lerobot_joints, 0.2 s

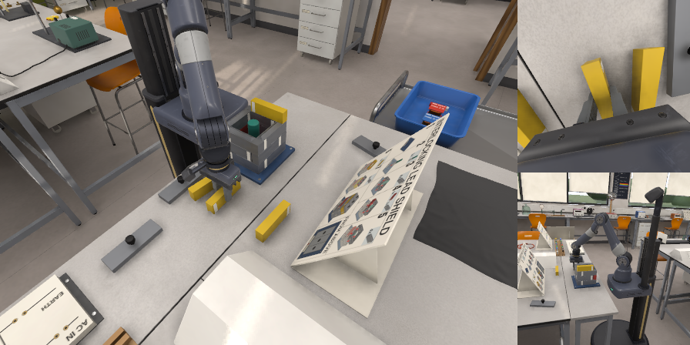R joints 36 41 93 0 46 52, 411 -260 23, 0 0 -100, -100 -4 0, 25. Torso joints 559. Base. Camera 820 -595 644, -44 54 -72, 79 61 -3
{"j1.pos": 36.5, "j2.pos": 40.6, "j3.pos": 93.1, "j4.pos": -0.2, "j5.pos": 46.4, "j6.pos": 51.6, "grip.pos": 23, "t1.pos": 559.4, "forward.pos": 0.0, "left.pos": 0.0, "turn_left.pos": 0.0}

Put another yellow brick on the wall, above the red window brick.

{"j1.pos": 36.5, "j2.pos": 40.0, "j3.pos": 93.0, "j4.pos": -0.3, "j5.pos": 47.2, "j6.pos": 51.6, "grip.pos": 0, "t1.pos": 559.4, "forward.pos": 0.1, "left.pos": 0.0, "turn_left.pos": 0.0}
